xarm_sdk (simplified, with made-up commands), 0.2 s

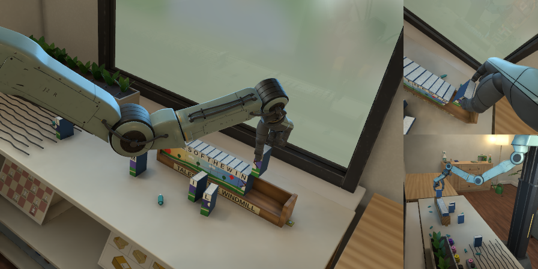R 706 -397 967, 0 3 -100, 100 0 0, 33, tips 19 21 149, 19 93 150, 8 54 76, -14 52 68. Base. Camera -246 -746 1591, 73 44 -52, 57 -81 12
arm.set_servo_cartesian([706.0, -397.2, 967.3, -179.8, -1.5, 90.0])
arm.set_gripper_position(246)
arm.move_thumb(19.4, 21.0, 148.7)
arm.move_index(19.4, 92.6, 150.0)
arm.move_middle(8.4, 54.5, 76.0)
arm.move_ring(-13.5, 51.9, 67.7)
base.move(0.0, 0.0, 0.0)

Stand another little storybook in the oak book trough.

arm.set_servo_cartesian([705.2, -397.6, 951.2, -180.0, -2.2, 90.0])
arm.set_gripper_position(133)
arm.move_thumb(20.4, 35.2, 146.8)
arm.move_index(21.0, 78.6, 147.9)
arm.move_middle(8.4, 54.6, 76.0)
arm.move_ring(-13.5, 52.0, 67.7)
